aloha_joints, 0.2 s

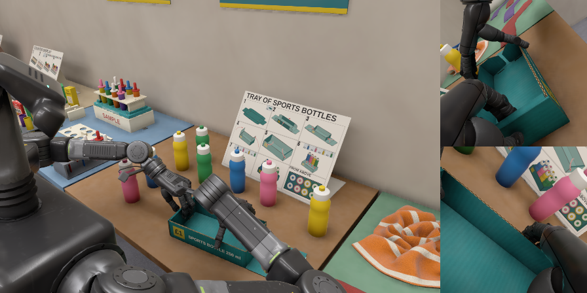R joints 66 33 -67 120 37 -91 63, 462 -70 49, -1 0 -100, 98 18 -1, 96, tips 15 -26 115, 20 122 114, 4 120 117, -13 119 115, -28 111 97. L joints 78 52 -84 106 109 -44 -43, 441 95 41, 3 -22 -98, -14 97 -22, 3, tips 14 -42 122, 21 -59 125, 6 -60 124, -10 -43 57, -22 -42 52. Torso joints 243. Base. Camera -103 -510 699, 68 56 -48, 61 -79 -4
[1.358, 0.916, -1.468, 1.853, 1.906, -0.770, -0.748, 0.03, 0.014, -0.042, 0.122, 0.021, -0.059, 0.125, 0.006, -0.060, 0.124, -0.010, -0.043, 0.057, -0.022, -0.042, 0.052, 1.143, 0.576, -1.172, 2.087, 0.647, -1.590, 1.102, 1.00, 0.015, -0.026, 0.115, 0.020, 0.122, 0.114, 0.004, 0.120, 0.117, -0.013, 0.119, 0.115, -0.028, 0.111, 0.097, 0.243, 0.000, 0.000, 0.000]

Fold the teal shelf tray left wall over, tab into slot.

[1.357, 0.916, -1.466, 1.853, 1.910, -0.770, -0.751, 0.00, 0.018, -0.068, 0.108, 0.020, -0.038, 0.116, 0.005, -0.043, 0.116, -0.010, -0.043, 0.057, -0.022, -0.042, 0.051, 1.143, 0.576, -1.172, 2.086, 0.647, -1.589, 1.102, 1.00, 0.015, -0.025, 0.115, 0.020, 0.120, 0.115, 0.004, 0.120, 0.117, -0.013, 0.118, 0.115, -0.028, 0.111, 0.097, 0.243, 0.000, 0.000, 0.000]
